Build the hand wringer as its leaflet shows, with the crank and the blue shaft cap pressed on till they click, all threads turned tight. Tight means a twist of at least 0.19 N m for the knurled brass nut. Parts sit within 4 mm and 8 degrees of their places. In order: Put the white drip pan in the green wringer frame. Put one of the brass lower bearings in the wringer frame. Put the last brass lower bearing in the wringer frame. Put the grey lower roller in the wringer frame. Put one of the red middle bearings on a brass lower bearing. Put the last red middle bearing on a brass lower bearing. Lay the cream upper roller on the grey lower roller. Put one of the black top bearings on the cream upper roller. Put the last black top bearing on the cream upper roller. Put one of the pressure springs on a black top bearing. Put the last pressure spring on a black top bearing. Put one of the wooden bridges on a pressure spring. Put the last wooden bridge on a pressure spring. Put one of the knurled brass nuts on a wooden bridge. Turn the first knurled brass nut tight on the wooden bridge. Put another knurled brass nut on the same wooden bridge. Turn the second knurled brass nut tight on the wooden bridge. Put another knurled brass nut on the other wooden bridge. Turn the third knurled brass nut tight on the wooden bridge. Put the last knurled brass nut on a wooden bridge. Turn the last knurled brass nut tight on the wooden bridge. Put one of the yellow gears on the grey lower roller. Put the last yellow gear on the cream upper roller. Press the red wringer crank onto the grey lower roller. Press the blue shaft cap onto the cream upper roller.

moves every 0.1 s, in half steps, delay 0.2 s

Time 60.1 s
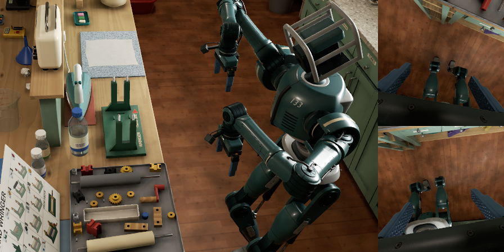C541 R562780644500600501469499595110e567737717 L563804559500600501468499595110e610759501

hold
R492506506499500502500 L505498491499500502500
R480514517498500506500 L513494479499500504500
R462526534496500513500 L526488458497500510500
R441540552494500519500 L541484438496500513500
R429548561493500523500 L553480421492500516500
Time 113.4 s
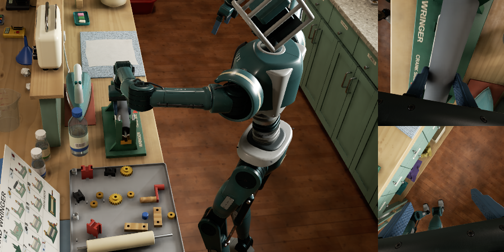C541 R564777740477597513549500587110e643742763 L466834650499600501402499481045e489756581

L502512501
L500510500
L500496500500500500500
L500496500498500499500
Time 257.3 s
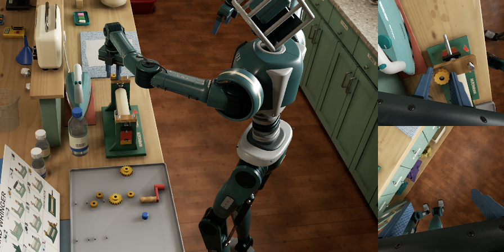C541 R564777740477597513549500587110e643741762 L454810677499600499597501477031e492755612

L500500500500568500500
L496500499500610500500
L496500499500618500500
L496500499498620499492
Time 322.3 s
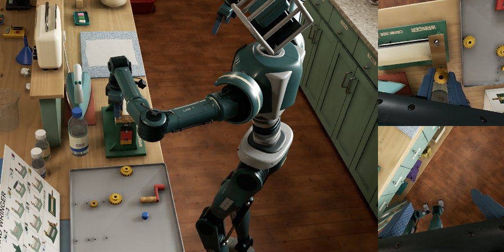C541 R564777740477597513549500587110e643743762 L466807616500600500484500401024e500759549

hold
L498502499500528500500
L498504499500566500500
L500508500498588499500
L498508499498592499500
L498508499500592500500
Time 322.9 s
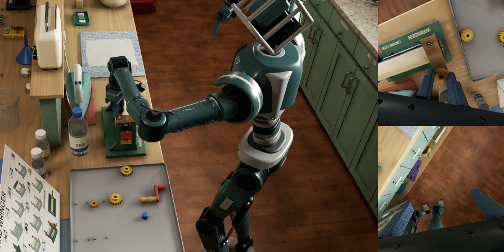C541 R564777740477597513549500587110e643743762 L466807616500600500454500411024e500759549

L499508497500594500500
L499508497500594500500
L496506499500594500500
L497506497500594500500
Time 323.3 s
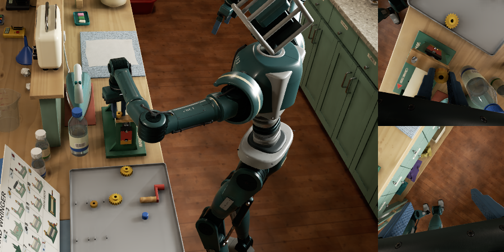C541 R564777740477597513549500587110e643743762 L466809616501600500408501462024e500760549

L497506497500594500500
L497508497500594500500
L494508498500594500500
L494508498500594500500
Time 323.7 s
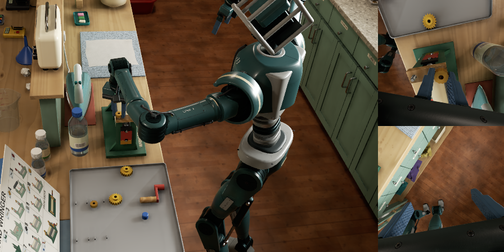C541 R564777741477597513549500587110e643743762 L466809616501600500405501531024e500761549

L494506498500592500500
L494506498500594500500
L494506498500594500500
L494506498500592500500
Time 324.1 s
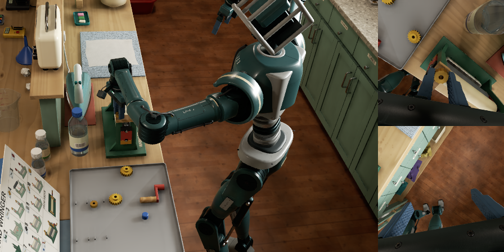C541 R564777740477597513549500587110e643743762 L466809616501600500447500585024e500761549

L494506498500594500500
L494508500500594500500
L494508500500594500500
L494506500500594500500
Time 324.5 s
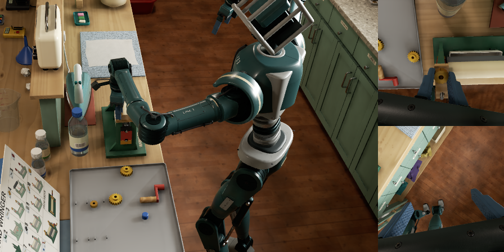C541 R564777740477597513549500587110e643743762 L467809616501600500515500599024e500762549

L494506500500592500500
L494506500500566500500
hold
hold
